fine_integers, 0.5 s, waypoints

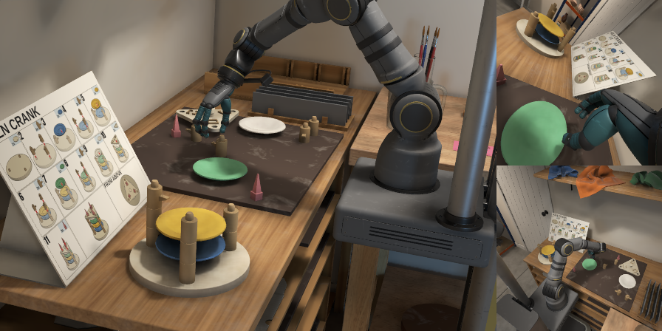R 504 -35 979, 0 0 -100, 53 85 0, 38, tips 12 14 104, 17 65 105, 4 65 105. Base. Camera -5 1542 1589, 24 -89 -39, -96 -28 6
50393,-3464,97918,8730,30171,41,3842,1236,1383,10413,1741,6463,10511,358,6505,10464,0,0,0

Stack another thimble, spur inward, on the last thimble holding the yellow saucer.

51836,-15348,95713,12085,28990,80,3858,1247,1357,10414,1737,6483,10513,362,6512,10460,16,-7,0
